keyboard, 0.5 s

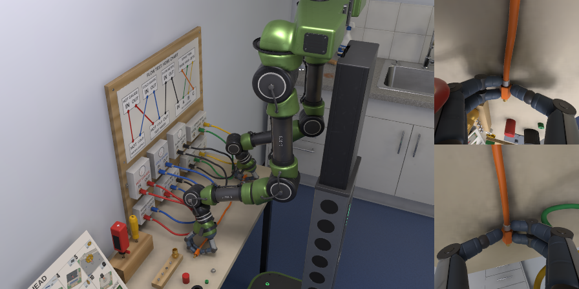R 118 1253 1646, -6 95 30, -92 -17 36, 11, tips 0 -14 128, 12 14 131, -12 15 131. L -83 1253 1184, -26 95 -17, 89 17 -43, 11, tips 0 14 128, 12 -14 131, -12 -15 131. Base. Camera 2106, 0 54 84, 100 1 0

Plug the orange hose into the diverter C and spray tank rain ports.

R> r3 s1 x11 thumb 0 19 -15 index 0 -14 -10 middle 0 -13 -10 L> r4 x11 thumb 0 -18 -16 index 0 14 -10 middle 0 13 -10
